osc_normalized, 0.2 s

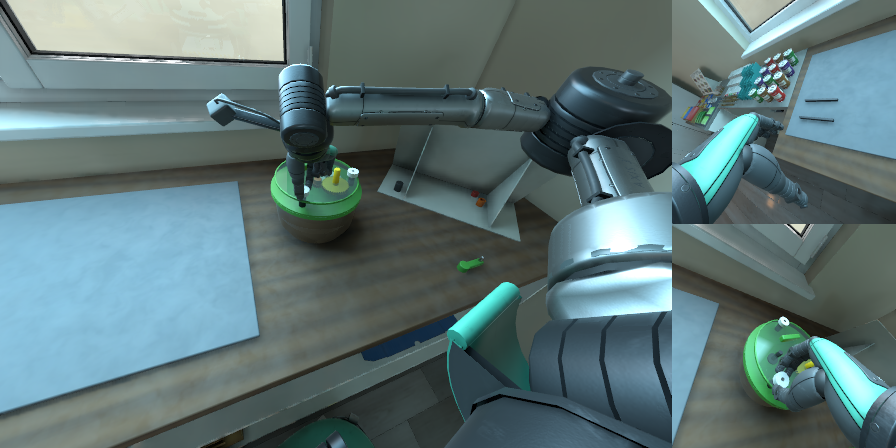R 498 -239 157, 4 0 -100, 77 -64 3, 17, tips 16 31 124, 24 62 125, 6 63 125, -10 43 56, -22 41 51. L 389 428 212, 0 0 -100, -86 -51 0, 96, tips 15 12 123, 21 -106 124, 4 -106 125, -13 -107 122, -28 -104 102. Base. Head -35 35. Camera 161 -50 447, 54 -47 -70, -56 -82 12

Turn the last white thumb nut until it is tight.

[0.003, 0.002, 0.002, 0.002, -0.005, -0.593, 0.96, -0.011, -0.048, 0.018, 0.004, 0.017, 0.003, 0.001, 0.026, 0.012, 0.000, 0.000, 0.000, 0.000, 0.000, 0.000, 0.000, 0.000, 0.000, 0.000, 0.000, 0.000, -1.00, 0.000, 0.000, 0.000, 0.000, 0.000, 0.000, 0.000, 0.000, 0.000, 0.000, 0.000, 0.000, 0.000, 0.000, 0.000, 0.000, 0.000, 0.000, 0.000, 0.000]
